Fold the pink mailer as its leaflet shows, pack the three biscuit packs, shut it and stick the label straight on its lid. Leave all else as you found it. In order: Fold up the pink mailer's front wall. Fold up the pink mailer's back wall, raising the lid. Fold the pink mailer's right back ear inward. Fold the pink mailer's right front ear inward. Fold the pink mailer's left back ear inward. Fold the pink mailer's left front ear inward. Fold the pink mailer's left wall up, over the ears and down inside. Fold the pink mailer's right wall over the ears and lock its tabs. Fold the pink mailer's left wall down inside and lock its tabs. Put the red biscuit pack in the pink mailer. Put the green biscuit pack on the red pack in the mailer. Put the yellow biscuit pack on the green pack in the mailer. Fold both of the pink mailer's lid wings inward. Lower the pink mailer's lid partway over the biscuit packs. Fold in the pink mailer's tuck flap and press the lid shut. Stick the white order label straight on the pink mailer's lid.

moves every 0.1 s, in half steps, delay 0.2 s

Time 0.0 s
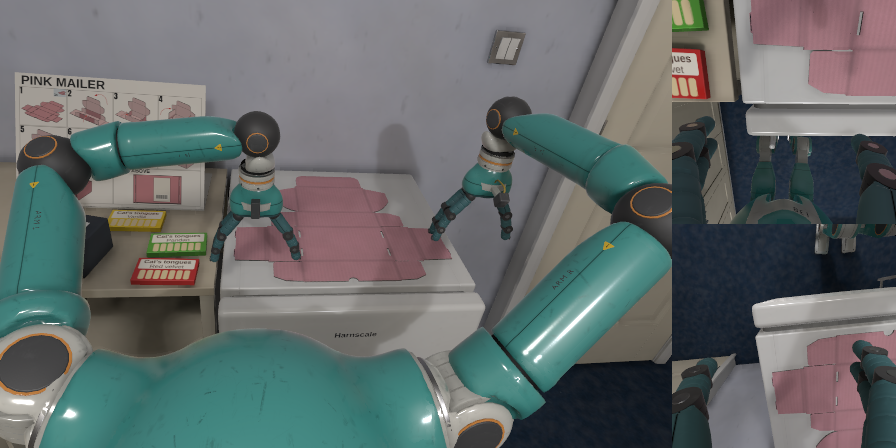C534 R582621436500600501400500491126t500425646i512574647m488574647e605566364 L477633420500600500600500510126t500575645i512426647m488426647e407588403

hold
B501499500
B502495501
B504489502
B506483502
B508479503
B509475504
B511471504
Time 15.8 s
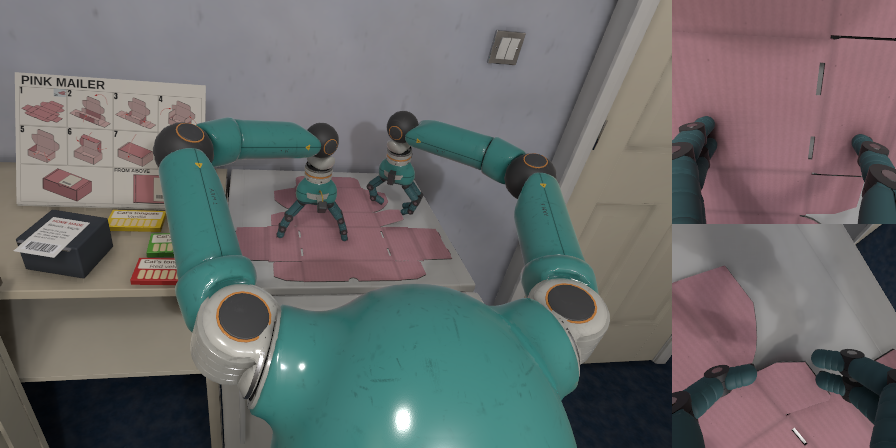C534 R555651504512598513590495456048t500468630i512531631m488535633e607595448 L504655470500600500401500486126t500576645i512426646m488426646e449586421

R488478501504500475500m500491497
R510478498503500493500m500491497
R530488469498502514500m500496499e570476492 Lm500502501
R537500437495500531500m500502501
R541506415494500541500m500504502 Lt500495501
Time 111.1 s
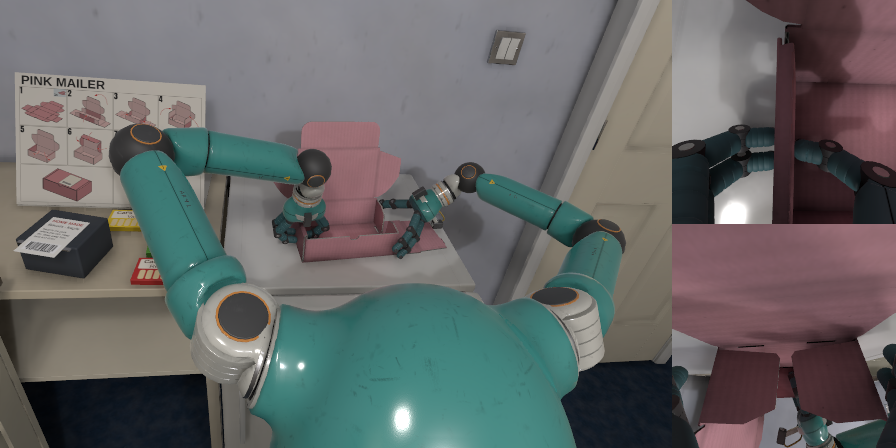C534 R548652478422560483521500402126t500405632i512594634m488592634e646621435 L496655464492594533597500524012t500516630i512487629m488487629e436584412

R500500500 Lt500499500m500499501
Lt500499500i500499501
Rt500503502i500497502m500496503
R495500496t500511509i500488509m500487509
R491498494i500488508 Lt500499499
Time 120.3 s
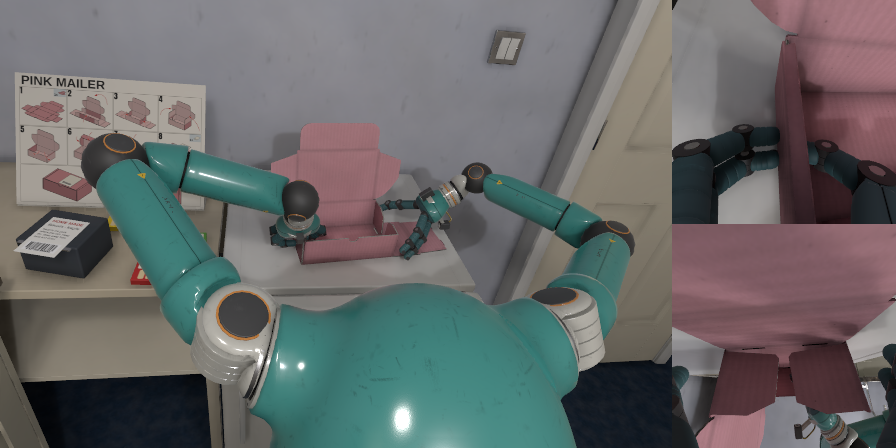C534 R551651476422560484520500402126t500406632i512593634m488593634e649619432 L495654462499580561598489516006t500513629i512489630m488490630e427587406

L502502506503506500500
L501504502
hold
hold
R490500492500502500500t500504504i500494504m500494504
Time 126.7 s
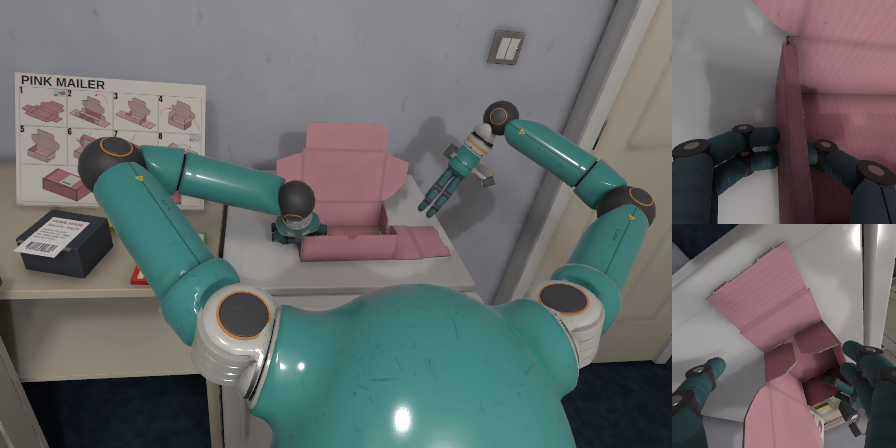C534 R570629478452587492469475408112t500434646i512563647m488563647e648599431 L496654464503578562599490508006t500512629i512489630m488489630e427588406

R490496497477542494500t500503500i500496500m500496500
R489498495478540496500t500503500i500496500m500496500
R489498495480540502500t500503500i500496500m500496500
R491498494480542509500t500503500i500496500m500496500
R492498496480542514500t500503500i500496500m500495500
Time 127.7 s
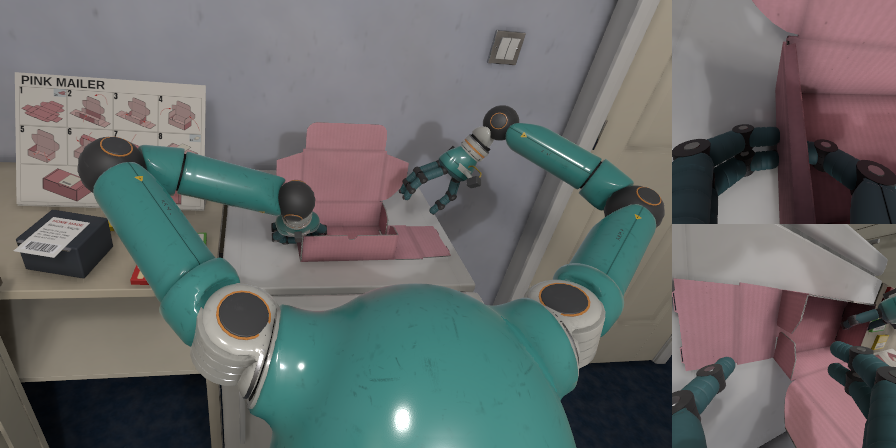C534 R564628476442582496423444471091t500444646i512552647m488550647e651597428 L496654464503578562599489508006t500512629i512489630m488489630e426588406

R491500494479542515500t500504499i500496499m500495498
R488500494482540515500t500504500i500496500m500495497
R479500495485534513500t500504500i500495498m500494494
R468500496489522508500t500504500i500495496m500495493
R453502496495512503500t500504499i500494493m500496493
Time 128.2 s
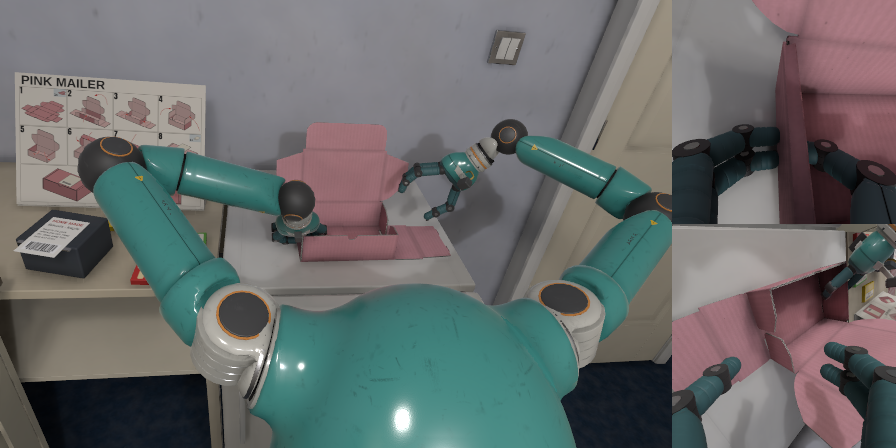C534 R561627474432573506428432512078t500449646i512546646m488542645e657597422 L496654464503578562599489508006t500512629i512489630m488489630e426588406

R442504497t500504498i500495493m500496493
R436506499t500504497i500496493m500496493
R436506499t500506493i500496493m500496494
R436506499i500496493m500496496
R437506498t500505493i500495495m500496499
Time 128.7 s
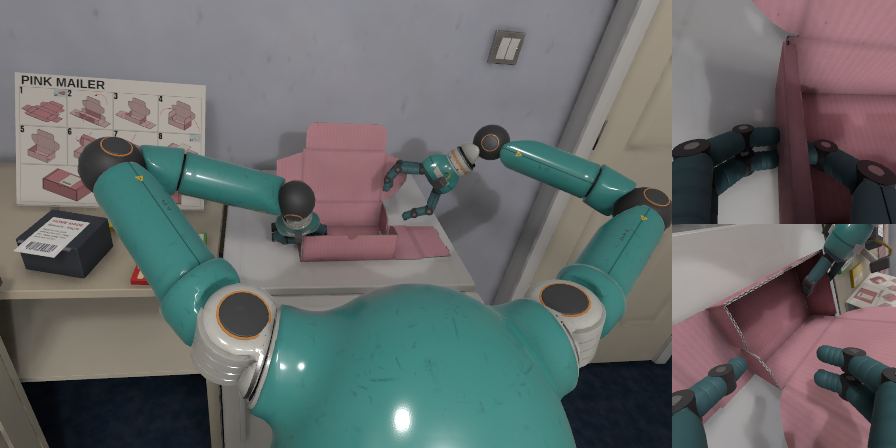C534 R548628473430571510433430523062t500456644i512537638m488534634e651597427 L496654464503578562599490508006t500512629i512489630m488489630e427588406

R436504499t500504493i500495497m500495499e457490530
R436504499t500504494i500495499m500495500e453468523
R436506499t500504495i500495500m500495500e450450516
R438510499t500504497i500495500m500495500e445446512 Le503496500
R438512502t500504498i500495500m500495500e442450511
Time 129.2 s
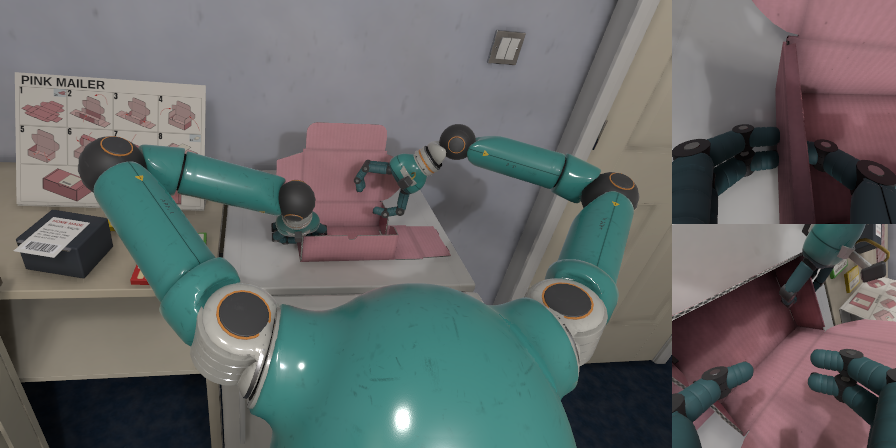C534 R531629473430571510433430523047t500464633i512530631m488527630e639594436 L496654464503578562599490508006t500512629i512489630m488489630e427588406

R439512504t500504499i500495500m500495500e440460513
R439514504i500495500m500495500e439470514
R439516504t500506500i500495500m500495500e436476513
R439518504t500506500i500495500m500495500e438482512
R439520504t500506500i500495500m500495500e439488511
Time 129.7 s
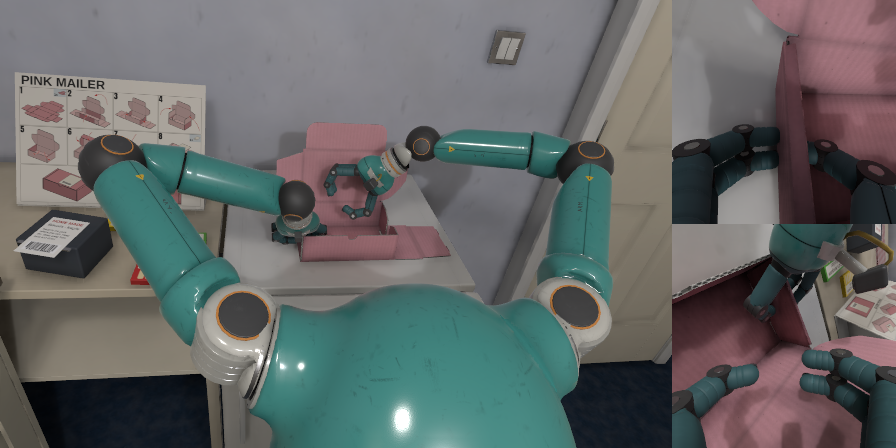C534 R514632473430571510433430523034t500470629i512522631m488520630e623582440 L496654464503578562599489508006t500512629i512489630m488489630e427587406

R442520501t500505500i500495500m500495500e441492510
R453522499t500505500i500495500m500495500e449494507
R467516499t500505500i500495500m500495500e465494503
Rt500505500i500495500m500495500e484498502
Rt500505500i500495500m500495500
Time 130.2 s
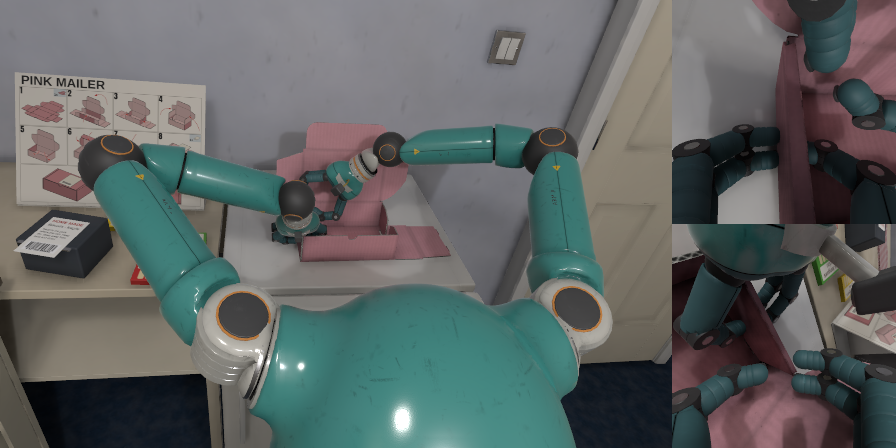C534 R498638474430571510433430523019t500478630i512515631m488513631e607579442 L496654464503578562599489508006t500512629i512489630m488490630e427587406

Rt500505500i500495500m500495500
Rt500505500i500495500m500495500
Rt500505500i500495500
R500502500t500505500
R500508500t500505500
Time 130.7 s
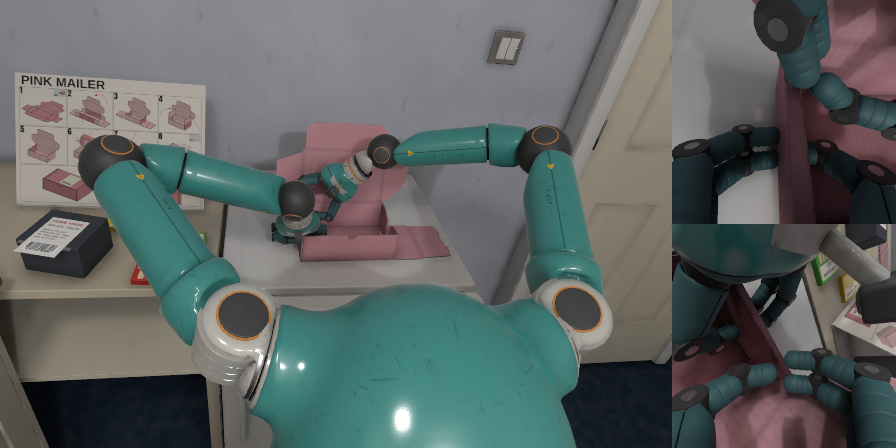C534 R497638474430571510433430523004t500486630i512508631m488506631e605579442 L496654464503578562599489508006t500512629i512489630m488490630e427587406

R500516500t500505500e494498499
R500518500t500501499i500499500e492496499 Lt500496498m500504499
R500518500t500502498i500496499m500497499e493498500
R500522500e493498500
R500526500e491500501
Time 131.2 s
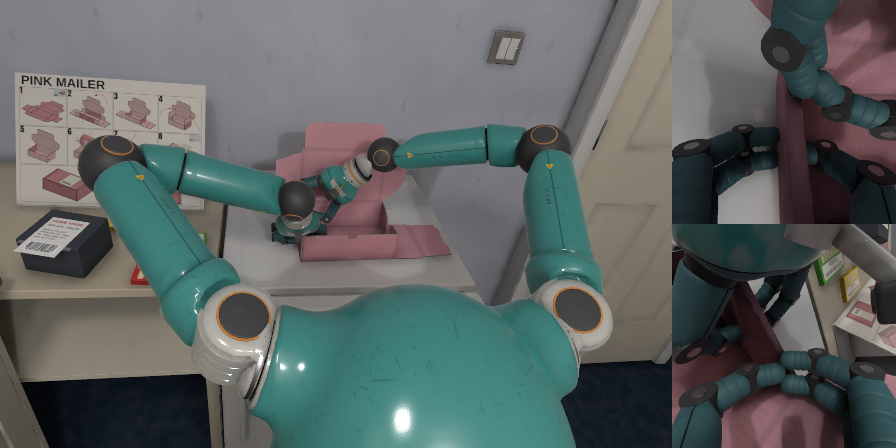C534 R497640474429570510433429523000t500492630i512506630m488504631e605578442 L496654464503578562599489508006t500512629i512489630m488490630e427587406

R500530500m500498499e488500501
R500532500e488500501
Re490504502
hold
R503530500
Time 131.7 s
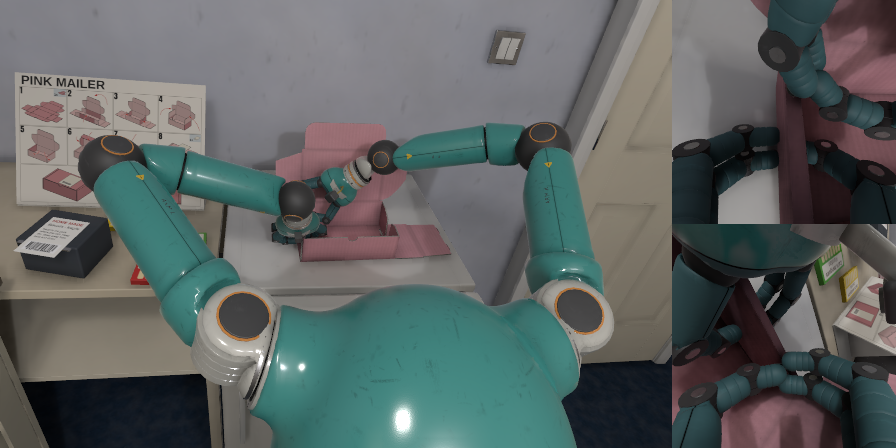C534 R496641474429569511434428523000t500493628i512507629m488502630e604577442 L496654464503578562599490509006t500512630i512489630m488490631e427587406

hold
hold
R500520500 Li500504498
R500508500e492490496 Lt500498499i500502499m500502500
R500500500e491486494 Lt500501500i500499500m500499500
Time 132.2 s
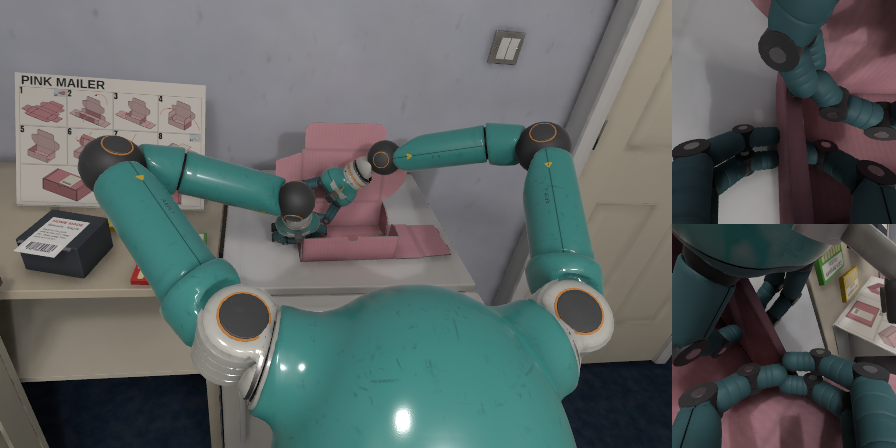C534 R496641474429569511434428523000t500493628i512507628m488502630e604577442 L496654464503578562599489509006t500512630i512489630m488490631e427587406

R500492500e494484492 Lt500502500i500498500m500498500
R500488500 Lt500503500i500496500m500496500
R500486500t500502499i500498499m500499499 Lt500504500i500495500m500496500
R500490500 Lt500507500i500494500m500493500
Rt500503499i500498499 Lt500505500
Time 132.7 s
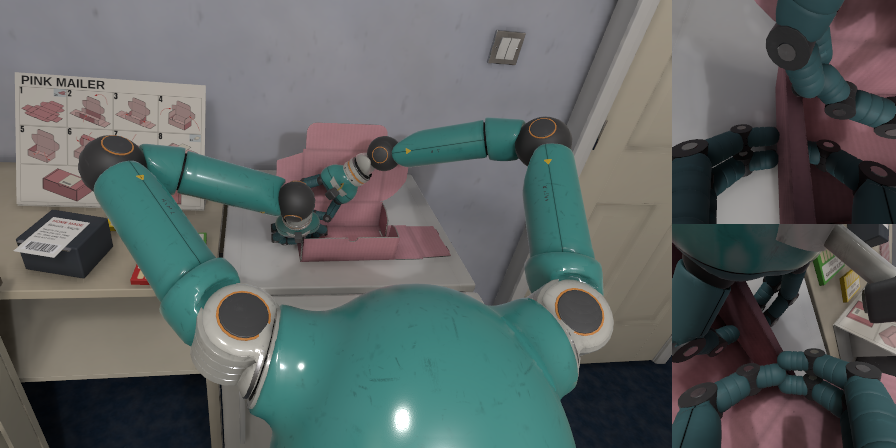C534 R497639474430571510433430523000t500493629i512503630m488502630e603574440 L496655464503578562599489508010t500515630i512487630m488488631e427587406

Rt500503498i500498498m500498498 Li500497501
Rt500502499i500499499m500499499
Rt500499500i500501500m500501500
Rt500500501i500500501m500500501
Rt500501500i500499500 Lt500499500
Rt500501500i500499500m500499500
R504496499500498500500t500500499i500500499m500500499
